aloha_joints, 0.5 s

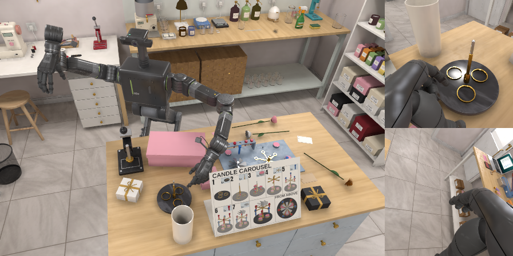R joints 132 38 -71 72 -95 109 -146, 480 -248 454, 0 0 -100, 100 0 0, 96, tips 15 -12 123, 21 106 124, 4 106 125, -13 107 122, -28 104 102. L joints 94 66 -94 69 122 -47 6, 595 411 83, 5 -57 -82, -100 -9 0, 43, tips 15 -7 124, 15 -86 125, 6 -44 74, -10 -40 65, -21 -40 58. Torso joints 270. Base. Camera 1431 575 1186, -73 -14 -67, -21 98 2
[1.647, 1.159, -1.637, 1.199, 2.134, -0.818, 0.107, 0.45, 0.015, -0.007, 0.124, 0.015, -0.086, 0.125, 0.006, -0.044, 0.074, -0.010, -0.040, 0.065, -0.021, -0.040, 0.058, 2.301, 0.657, -1.238, 1.265, -1.661, 1.906, -2.545, 1.00, 0.015, -0.012, 0.123, 0.021, 0.106, 0.124, 0.004, 0.106, 0.125, -0.013, 0.107, 0.122, -0.028, 0.104, 0.102, 0.270, 0.000, 0.000, 0.000]

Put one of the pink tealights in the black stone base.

[1.713, 1.444, -1.597, 1.391, 1.994, -0.951, 0.106, 0.44, 0.015, -0.007, 0.124, 0.015, -0.086, 0.125, 0.006, -0.044, 0.075, -0.010, -0.040, 0.065, -0.021, -0.039, 0.060, 2.300, 0.655, -1.239, 1.262, -1.662, 1.905, -2.546, 1.00, 0.015, -0.012, 0.123, 0.021, 0.106, 0.124, 0.004, 0.106, 0.125, -0.013, 0.107, 0.122, -0.028, 0.104, 0.102, 0.270, 0.000, 0.000, 0.000]
